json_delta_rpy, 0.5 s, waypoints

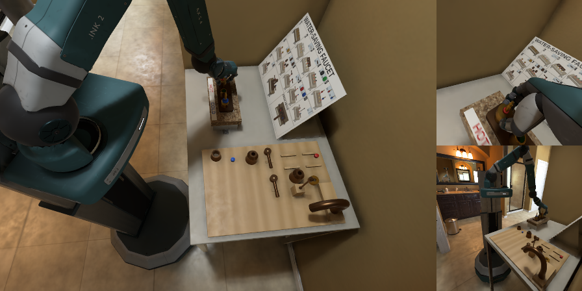R 277 488 124, -18 19 -97, 71 70 0, 23, tips 10 27 123, 24 65 126, 6 65 125. Base. Camera 408 -139 772, -10 46 -88, 97 26 2

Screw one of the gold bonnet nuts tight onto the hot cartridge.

{"arm": {"position": {"x": -0.6, "y": 1.0, "z": -0.2}, "rotation": {"roll": -0.1, "pitch": 0.0, "yaw": -0.2}, "grip": 0.39, "thumb": {"thumb_x": 0.6, "thumb_y": -8.7, "thumb_z": 0.0}, "index": {"index_x": -0.5, "index_y": 9.1, "index_z": 0.0}, "middle": {"middle_x": -0.1, "middle_y": 8.4, "middle_z": 0.1}}, "base": {"forward": -0.1, "left": 0.0, "turn_left": 0.1}}
